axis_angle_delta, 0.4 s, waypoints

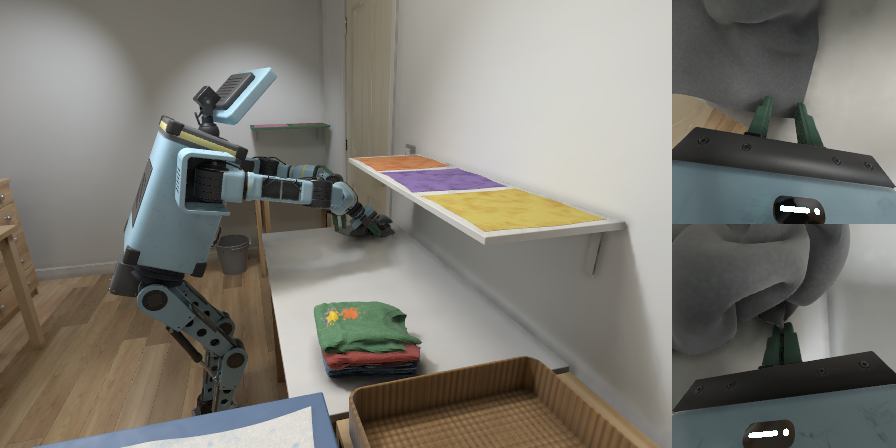R 734 -116 29, 65 -19 -74, 71 -21 67, 3. L 643 55 17, 3 -17 -98, -98 -18 0, 32. Base. Camera -117 -1399 598, 43 84 -33, 89 -46 -1

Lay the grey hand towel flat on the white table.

right position: 0.0 0.0 0.0; gripper: 0.0
left position: 0.0 0.0 -0.2; rotation: -0.02 0.02 -1.00 0.5; gripper: 2.8
base: 0.0 0.0 0.0
